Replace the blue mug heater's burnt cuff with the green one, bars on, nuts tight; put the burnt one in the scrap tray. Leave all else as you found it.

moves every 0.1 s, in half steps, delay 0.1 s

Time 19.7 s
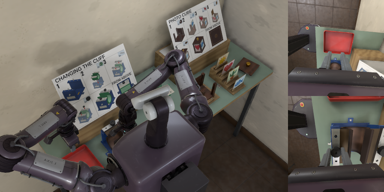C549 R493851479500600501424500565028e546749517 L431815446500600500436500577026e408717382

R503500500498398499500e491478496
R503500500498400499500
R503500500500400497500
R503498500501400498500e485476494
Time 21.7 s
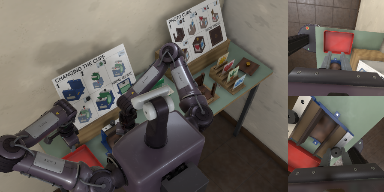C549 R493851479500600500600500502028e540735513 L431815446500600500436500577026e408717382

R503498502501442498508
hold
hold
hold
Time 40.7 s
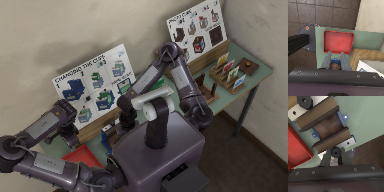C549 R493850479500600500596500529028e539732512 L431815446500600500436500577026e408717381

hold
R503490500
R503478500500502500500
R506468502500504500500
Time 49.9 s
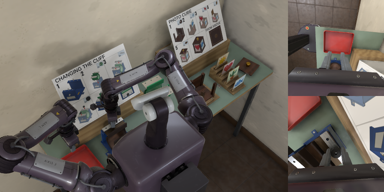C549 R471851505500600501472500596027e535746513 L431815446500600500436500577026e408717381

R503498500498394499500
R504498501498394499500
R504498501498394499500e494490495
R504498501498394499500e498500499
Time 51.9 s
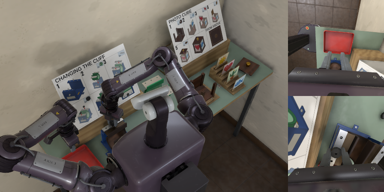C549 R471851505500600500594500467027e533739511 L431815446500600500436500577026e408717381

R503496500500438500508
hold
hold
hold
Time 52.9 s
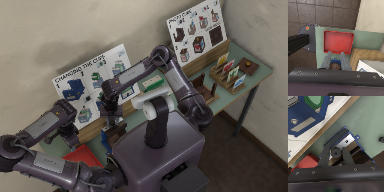C549 R471851505500600500600500499035e531736509 L431815446500600500436500577026e408717382

R503500500502604501500
R503498500502604501500
R504498498500604500500
R504500498500604500500
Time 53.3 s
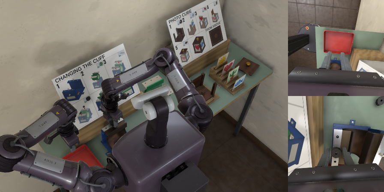C549 R471851505500600500569500428035e534742512 L431815447500600500436500577026e408717382

R503500500500604500500
R501498498500604500500
R501498498502606501500
R503500500502604501500
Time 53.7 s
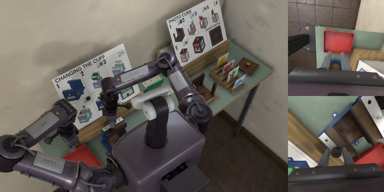C549 R471851505500600500506500400035e537749514 L431815447500600500436500577026e408717381

R503500500500604500500
R503498500500604500500e497512500
R501498498500604500500e494498498
R502498497500604500500e497496498
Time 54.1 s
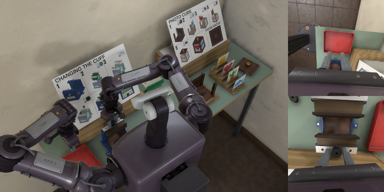C549 R471851505500600500425500434035e539754515 L431815447500600500436500577026e408717381

R502498497500606500500e496502499
R503500500502606501500e496500499
R503500500502604501500e496502499 Le501498506
R503498500500604500500e496502499
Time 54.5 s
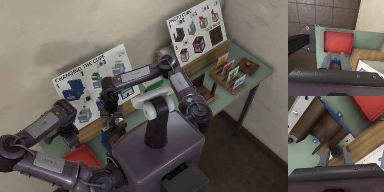C549 R471851505500600501400500509035e539753515 L431815447500600500436500577026e408717381

R503498500500604500500e496504499
R501498498500604500500e494498498
R502498497500604500500e497500498
R503498500500604500500e496502499
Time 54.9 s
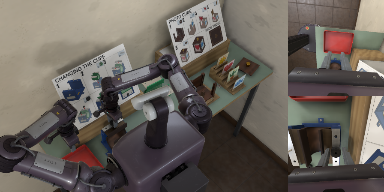C549 R471851505500600500437500578035e539753515 L431815447500600500436500577026e408717381

R503500500500606500500e496504499
R503500500500606500500e497498498
R504498498500604500500e494500501
R501496498502604501500e497508500
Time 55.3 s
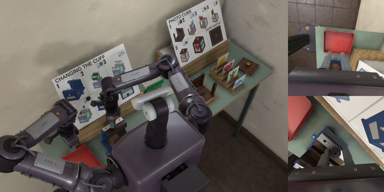C549 R471851505501600500513500599035e538753515 L431815447500600500436500577026e408717381

R501500498502604501500e496504499
R503500500500598500486
R503498500500560500500
R503500500500520500500
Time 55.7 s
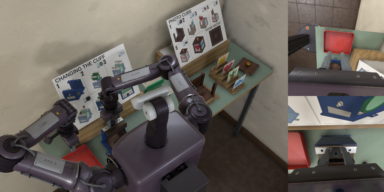C549 R471851505501600500576499565035e539754515 L431815446500600500436500577026e408717381

hold
R503498500500492500500
R503498500500456500500e492486497
R503498500500416500492
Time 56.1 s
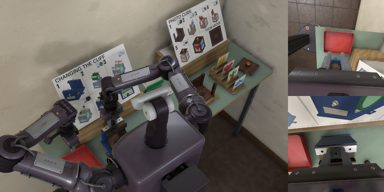C549 R471851505501600500574499567028e539755515 L431815446500600500436500577026e408717381

R503498500500398500500
R503498500500394500500e490472497
R503498500500394500500 Le499502504
R503498500500396500500e488472493
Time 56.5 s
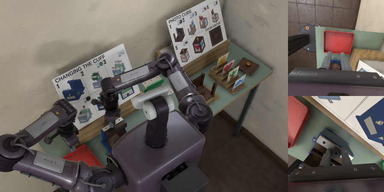C549 R471851505500600501506499600028e537750514 L431815447500600500436500577026e408716382

R503498500498396499500
R503498500498396499500
R503498500500394500500e481472488
R503498500500394500500
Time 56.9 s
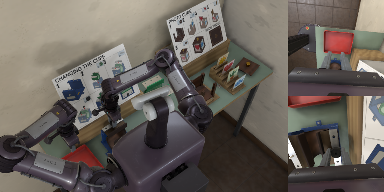C549 R471851505500600500432500574028e535744513 L431815446500600500436500577026e408717381

R504498501500396500500
R504496501501396498500e492488494
R504496501501396498500e494506498
R503496500501396498500
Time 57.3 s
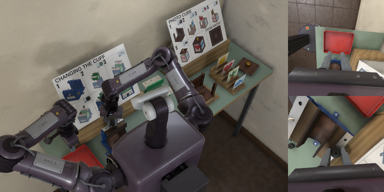C549 R471851505500600500400500502028e533739511 L431815446500600500436500577026e408717382

R503496500501394498500e492500497
R503496500501394498500e499510502
R503496500501396498500
R503496500501396498500e492500497
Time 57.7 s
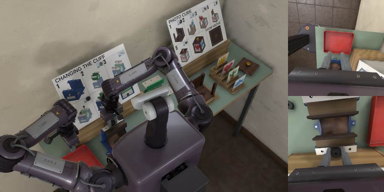C549 R471851505500600500430500429028e533739511 L431815447500600500436500577026e408717381

R503496500501394498500e496506499
R503496500501394498500
R503496500501394498500e492500497
R503496500501396498500e496504499
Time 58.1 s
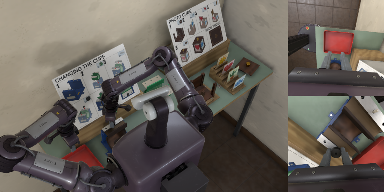C549 R471851505500600500503500400028e533738511 L431815447500600500436500577026e408717381

R503496500500396500500e492500497
R503496500500394500500e496506499
R503496500500394500500e494504498
R503496500501396498500e492502497
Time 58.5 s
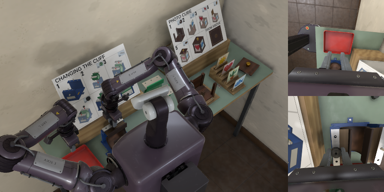C549 R471851505500600500574500433028e533739511 L431815447500600500436500577026e408717381

R503496500500396500500
R503496500500402500510
R503496500500440500508
R503496500500480500500
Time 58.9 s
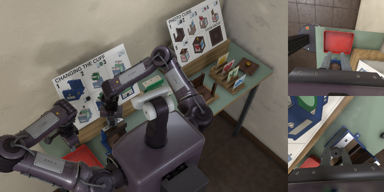C549 R471851505500600500600500500028e532736510 L431815446500600500436500577026e408717381

hold
hold
hold
R504500498
hold
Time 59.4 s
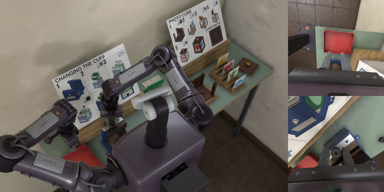C549 R471851505500600500600500504036e531736509 L431815447500600500436500577026e408717381

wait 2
R503498500500546500500
R503498500500594500500
R503500500500608500500
R503500500500608500500
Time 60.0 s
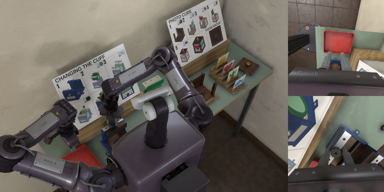C549 R471850505500600500595500469036e533739511 L431815446500600500436500577026e408717381

R503500500502608501500
R504498498502608501500
R502498497500608500500
R501498498500610500500
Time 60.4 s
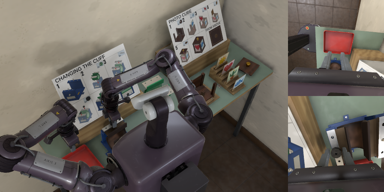C549 R471851505500600500541500409036e536746513 L431815447500600500436500577026e408717381

R503500500500610500500
R503500500500608500500e503522502
R501500498500608500500
R501498498502608501500e496508499 Le501500506
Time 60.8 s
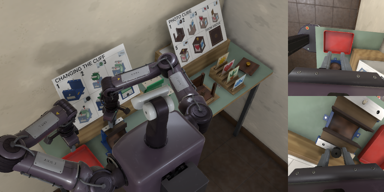C549 R471851505500600500469500405036e538752515 L431815447500600500436500577026e408717381

R503498500502608501500
R501496498500608500500e496502499
R504500498500610500500e493502500
R501498498500608500500e493498500
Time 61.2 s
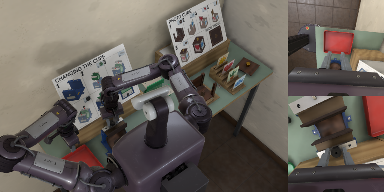C549 R471851505500600500405500469036e539753515 L431815447500600500436500577026e408717381

R503498500500608500500e496502499
R503498500500608500500e496500499
R504500498500608500500e498504499
R501498498500610500500e494498498
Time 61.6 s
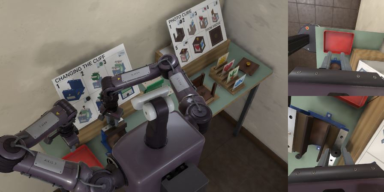C549 R471851505500600500413500549036e539753515 L431815447500600500436500577026e408717381

R501500498500610500500
R501498498502608501500e496500499
R504500498500608500500e496500499
R503498500500602500486e494494498
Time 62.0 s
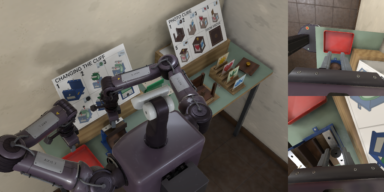C549 R471851505500600500479500598036e539754515 L431815447500600500436500577026e408717382

R503498500500562500500
R501498498500520500500
R504500498
R504500501500494500500
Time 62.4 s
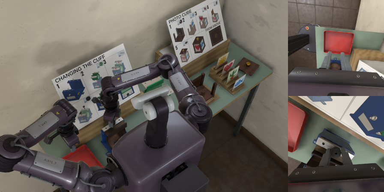C549 R471850505500600500527500596028e538753515 L431815446500600500436500577026e408717381

R504500501500458500500e491484496
R503500500500418500492
R503500500500400500500
R503500500500400500500
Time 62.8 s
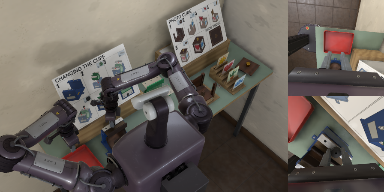C549 R471850505500600500495500600028e537750514 L431815446500600500436500577026e408717382

R504500501500400500500
R504500501500400500500e484472491
R504500501500400500500
R504500501500400500500
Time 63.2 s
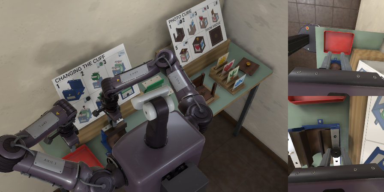C549 R471850505500600500427500568028e536744513 L431815446500600500436500577026e408717382

R504500501500400500500
R504498501500400500500
R504498501500400500500e486490492
R503498500500400500500e494502498
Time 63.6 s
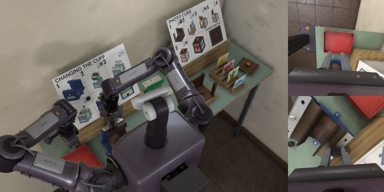C549 R471850505500600500400500498028e533739511 L431815446500600500436500577026e408717381

R503498500500398500500e494504498
R503498500500400500500e494504498
R503498500500400500500e494506498
R503498500500400500500e492502497
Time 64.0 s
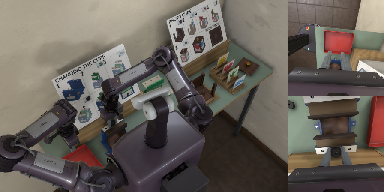C549 R471850505500600500430500429028e533739511 L431815447500600500436500577026e408717382

R503498500500400500500e494504498
R503498500500398500500e492502497
R503498500500398500500e492502497
R503498500500400500500e496506499
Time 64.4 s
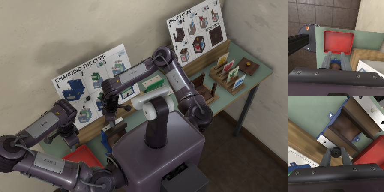C549 R471850505500600500500500400028e533739511 L431815447500600500436500577026e408717381

R503498500500400500500e494504498
R503498500500400500500e494504498
R503498500500400500500
R503498500500400500500e492502497
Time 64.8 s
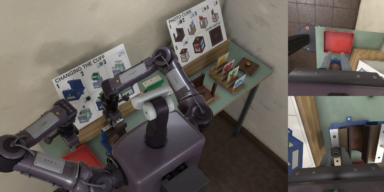C549 R471850505500600500570500428028e533739511 L431815447500600500436500577026e408717381

R503498500501400498500
R503498500500406500510
R503498500500442500508
R503498500501480498500
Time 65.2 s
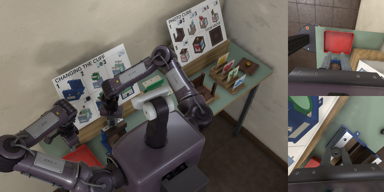C549 R471850505500600500600500495028e532736510 L431815447500600500436500577026e408717381

hold
hold
hold
hold
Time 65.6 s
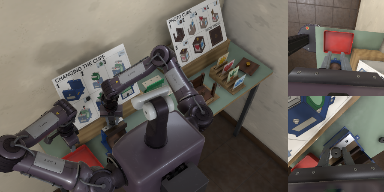C549 R471850505500600500600500504036e531735509 L431815447500600500436500577026e408717381

hold
R504500498500548500500
R504500498500594500500
R503500500502608501500
R503498500502608501500
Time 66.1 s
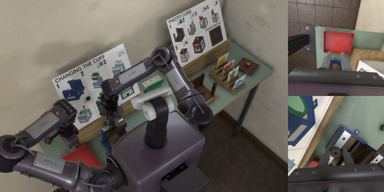C549 R471850505501600500595499469036e533738511 L431815446500600500436500577026e408717381

R503498500500608500500
R503500500500608500500
R503500500502608501500
R501498498502610501500
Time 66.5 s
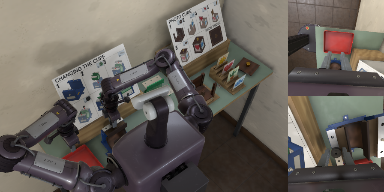C549 R471850505501600500550500414036e536745513 L431815447500600500436500577026e408717381

R503498500502610501500
R503500500500608500500
R501500498500608500500
R501500498502608501500e497508500
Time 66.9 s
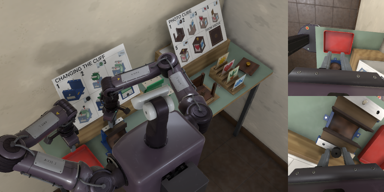C549 R471850505501600500460500409036e538752515 L431815447500600500436500577026e408717381

R503498500502608501500e498498499
R502498497500608500500e494496498
R502498497500608500500
R503498500502608501500e497502500
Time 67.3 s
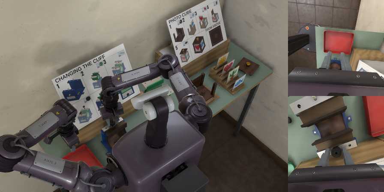C549 R471850505501600500405501469036e539753515 L431815447500600500436500577026e408716381

R503500500502610501500e496494499 Le501504506
R501500498500610500500e492496497
R503498500500608500500e496502499
R504500498500608500500e496500499
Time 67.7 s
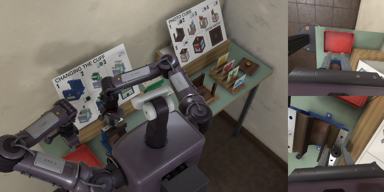C549 R471850505500600500413500550036e538753515 L431815447500600500436500577026e408717381

R504498498500608500500e498504499
R501498498502608501500e496502499
R503500500500610500500e496504499
R503498500499602502486e496496499 Le500500507
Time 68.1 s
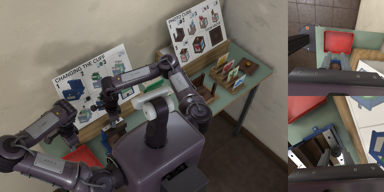C549 R471851505501600501479499598036e539753515 L431815446500600500436500577026e408717381

R504498498500562500500
R503498500500520500500
R501500498
R501500498500492500500
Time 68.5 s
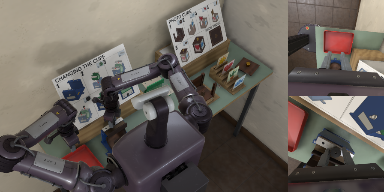C549 R471850505501600500527500596030e539753515 L431815447500600500436500577026e408717381

R503500500500456500500
R503500500500420500500
R503500500500404500492e486474495
R503500500500398500500
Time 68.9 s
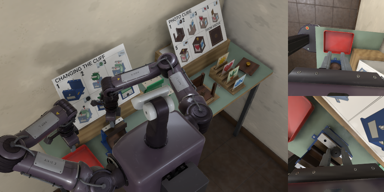C549 R471850505501600500496500600028e538751514 L431815447500600500436500577026e408717381

R503500500500398500500
R503498500500400500500
R504498498500400500500e487470490
R504498498500400500500
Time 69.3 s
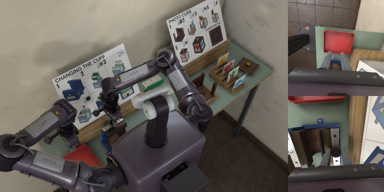C549 R471850505500600500434500575028e536745513 L431815446500600500436500577026e408716382

R504498498500400500500
R504498498500400500500
R504498498500400500500e486490492
R505498496498400499500e494502498
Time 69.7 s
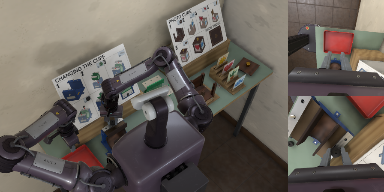C549 R471850505500600500400500497028e533739511 L431815447500600500436500577026e408717381

R505498496498400499500
R507498498500400500500e494504498
R507498498501400498500e497508500
R507498498500400497500e496506499
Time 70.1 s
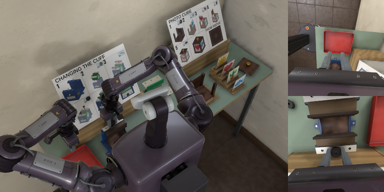C549 R471850505500600500430500428028e533738511 L431815447500600500436500577026e408717381

R507498498500398497500e496506499
R507498498501400498500
R507498500501400498500e496504499
R507498500501400498500
